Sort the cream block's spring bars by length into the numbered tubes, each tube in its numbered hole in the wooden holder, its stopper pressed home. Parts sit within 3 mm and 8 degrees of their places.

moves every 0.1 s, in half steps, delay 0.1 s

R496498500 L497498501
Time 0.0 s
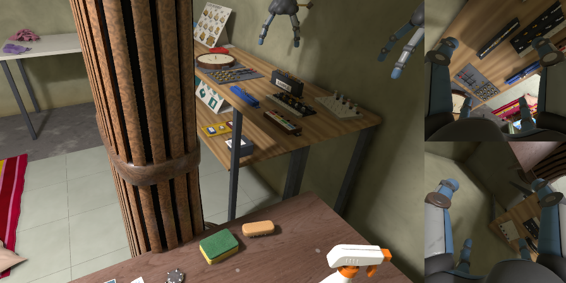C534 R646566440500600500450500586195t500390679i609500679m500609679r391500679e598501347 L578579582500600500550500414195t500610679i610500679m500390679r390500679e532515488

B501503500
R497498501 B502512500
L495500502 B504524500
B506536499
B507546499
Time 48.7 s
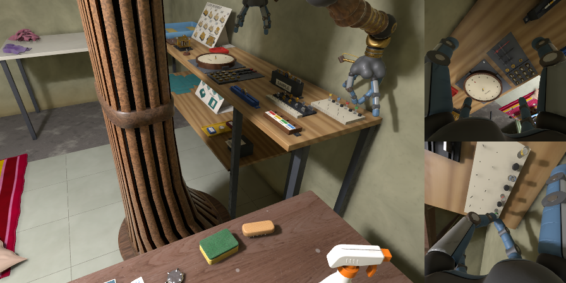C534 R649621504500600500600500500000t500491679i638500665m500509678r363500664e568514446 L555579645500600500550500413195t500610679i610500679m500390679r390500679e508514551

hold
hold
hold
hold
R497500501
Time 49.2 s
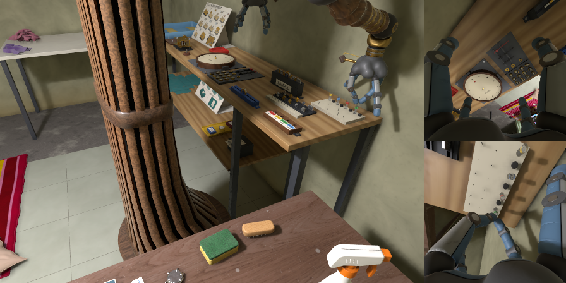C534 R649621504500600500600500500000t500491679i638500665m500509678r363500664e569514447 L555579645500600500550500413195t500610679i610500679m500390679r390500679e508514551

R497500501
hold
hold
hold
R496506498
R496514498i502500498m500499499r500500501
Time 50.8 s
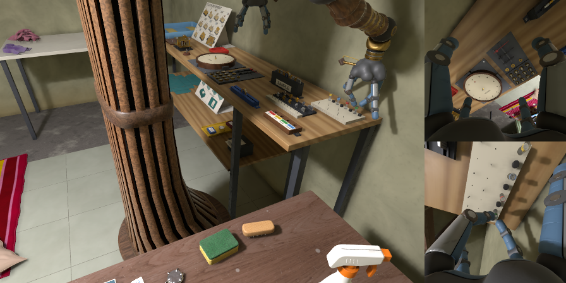C534 R649624504500600500600500500010t500485679i641500662m500515678r365500666e569513448 L555579645500600500550500413195t500610679i610500679m500390679r390500679e508514551

R483492503i504500496r492500493
R467488509500502500500i505500496r491500492
R443492518500506500500r495500496
R428498522500506500500i505500496r495500496
R434504518500504500500i502500498r499500499
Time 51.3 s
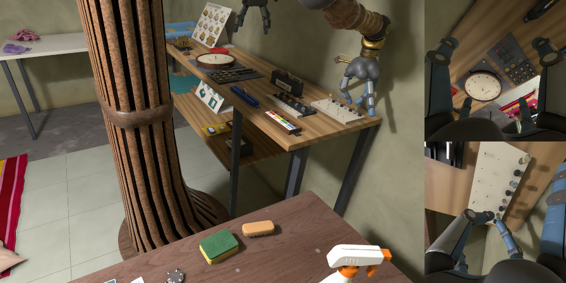C534 R643622506500600501600500498011t500484679i644500659m500515679r355500659e563518445 L555579645500600500550500413195t500610679i610500679m500390679r390500679e508514551

R454506514
R476504509i501500499r499500499
hold
Ri503500497
hold
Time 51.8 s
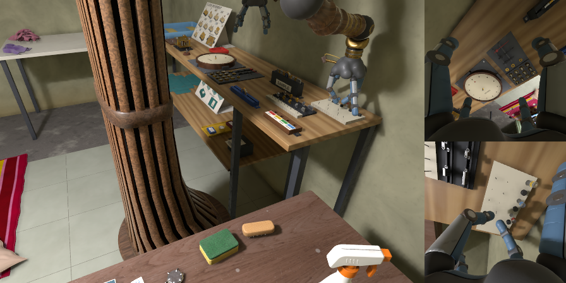C534 R633624509500600501600500496011t500484679i644500659m500515679r356500659e555522444 L555579645500600500550500413195t500610679i610500679m500390679r390500679e508514551

hold
hold
R495496497
hold
hold
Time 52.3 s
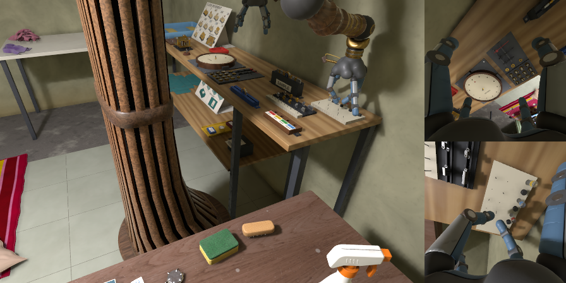C534 R633623509500600501600500496011t500484679i644500660m500515679r356500659e555523444 L555579645500600500550500413195t500610679i610500679m500390679r390500679e508514551

hold
R499510502498502499500
R501524503
R501530503
R499528502
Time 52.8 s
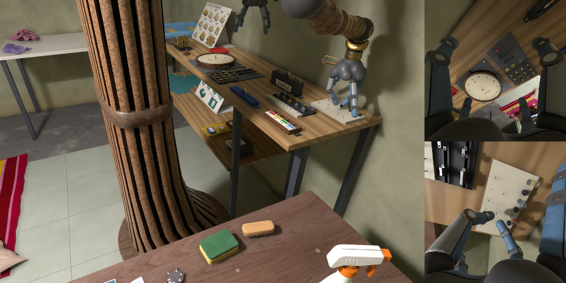C534 R633626509500600500600500495011t500484679i644500660m500515679r356500659e557522446 L555579645500600500550500413195t500610679i610500679m500390679r390500679e508514551

R497522501
R498516499
hold
hold
hold
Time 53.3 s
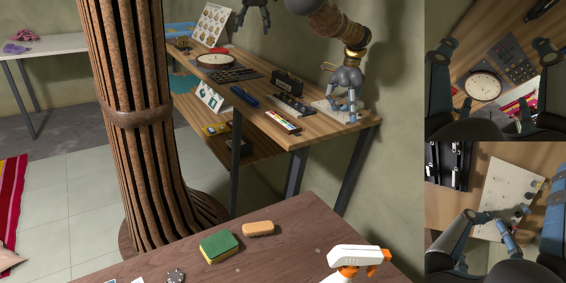C534 R634632510500600500600500495011t500485679i644500660m500515678r356500659e558521449 L555579645500600500550500413195t500610679i610500679m500390679r390500679e508514551

hold
R497500501
hold
Rt500499501
R498500499
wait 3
R497500501
R497498501t500502500i502500498m500498500
Rt500505500m500496500
Rt500505500
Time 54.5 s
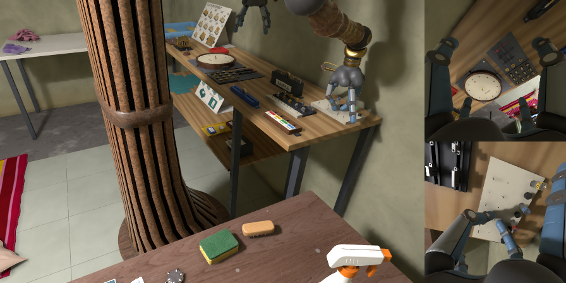C534 R634632510500600500600500495011t500485679i643500660m500515679r356500659e559521449 L555579645500600500550500413195t500610679i610500679m500390679r390500679e508514551

Rt500505500i503500497m500495500
Rt500505500m500495500
Rt500504500m500495500
Rt500501499m500498499
Rt500502498i502500499m500497497r501500500
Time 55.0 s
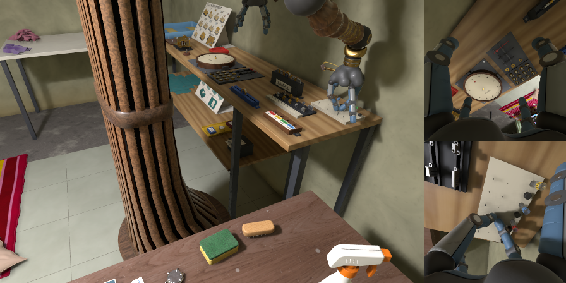C534 R634632510500600500600500495000t500492680i642500661m500510680r356500659e558521449 L555579645500600500550500413195t500610679i610500679m500390679r390500679e508514551

R496498498i500500499r502500501
R498486499i499500500m500498498r502500501e512494497
R497472501i496500503r499500499
R497452507
R497442521i496500503
